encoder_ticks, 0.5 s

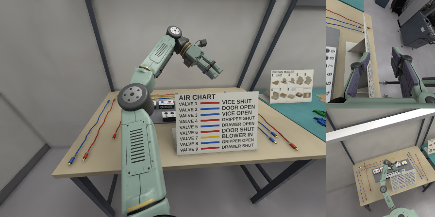R joints -22 111 74 45 25 104 28, 752 -204 355, -40 -75 -53, -84 6 54, 50. Torso joints 618. Base. Camera 244 3 515, 82 2 -57, 3 -100 0
1797,3314,2890,2559,2327,3236,2367,50,618,0,0,2048

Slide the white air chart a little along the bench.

1798,3330,2944,2542,2409,3261,2389,50,618,0,0,2048
